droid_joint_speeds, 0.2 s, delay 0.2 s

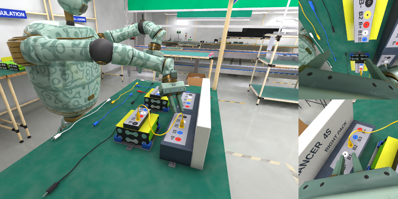R joints 105 -6 -117 49 103 -100 140, 679 -89 116, 42 -50 -76, -76 -65 0, 23. L joints 124 37 -110 102 148 -80 150, 476 104 211, -12 -34 -93, 95 -32 -1, 110. Torso joints 266. Base. Camera 752 -695 431, -29 86 -41, 95 32 1

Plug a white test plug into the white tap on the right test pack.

[0.38, 0.67, 0.18, 1.42, 0.20, 0.00, 0.23, 0.71, 0.00, 0.01, 0.00, 0.00, 0.00, 0.00, 0.00, 0.00, 0.000, 0.000, 0.000, 0.00]
